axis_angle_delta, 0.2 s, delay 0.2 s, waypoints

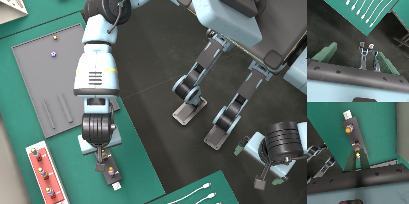R 630 -87 900, 0 0 -100, 85 -52 0, 12. L 426 284 1056, 0 0 -100, 0 -100 0, 110. Base. Camera 833 216 2099, -32 -22 -92, -64 76 4

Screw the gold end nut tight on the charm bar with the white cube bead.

right position: 0.1 0.1 -0.1; rotation: -0.01 0.01 1.00 3.2; gripper: 1.7
left position: 0.0 0.0 0.0
base: 0.0 0.0 0.0
